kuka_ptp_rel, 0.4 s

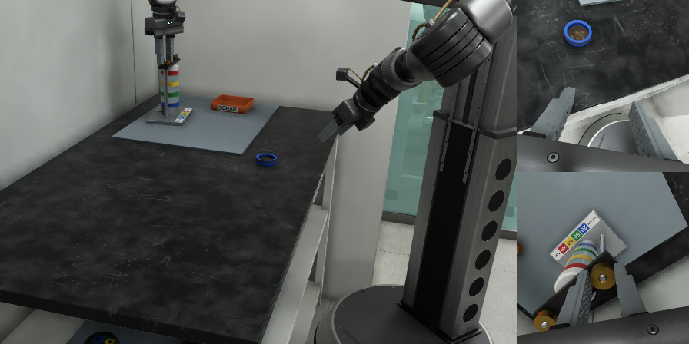R joints 74 56 -87 48 -76 1 149, 515 -623 983, 0 0 -100, 93 38 0, 26. L joints 60 9 -123 111 -9 -46 -104, 298 -92 895, 16 -63 -76, -97 -26 0, 62. Torso joints 900. Base. Camera 1145 935 1348, -49 -78 -39, -86 51 4

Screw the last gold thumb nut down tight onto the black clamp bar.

R: PTP_REL {A1 0.00, A2 0.09, A3 0.04, A4 0.21, A5 -0.02, A6 -0.06, A7 0.11}
R: GRIP(41.3)
L: PTP_REL {A1 -0.01, A2 0.02, A3 -0.02, A4 0.05, A5 0.06, A6 -0.04, A7 -0.05}
